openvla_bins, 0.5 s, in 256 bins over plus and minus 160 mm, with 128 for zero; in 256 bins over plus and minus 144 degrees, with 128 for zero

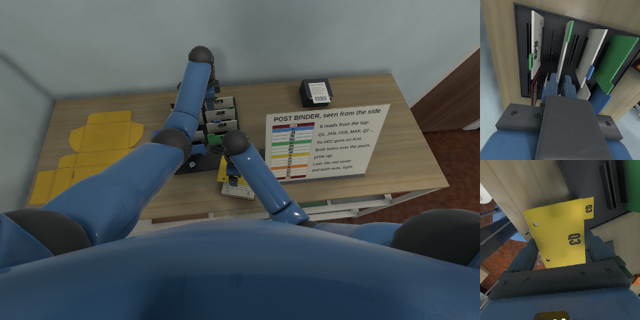R -15 43 810, -1 40 92, 15 -91 40, 89. L -120 -224 886, 1 41 91, 16 90 -41, 15. Base. Head 0 66. Camera 855, 0 -41 -91

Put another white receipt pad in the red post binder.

128 128 128 128 129 128 214 128 127 129 128 128 128 40 128 128 128 128 128
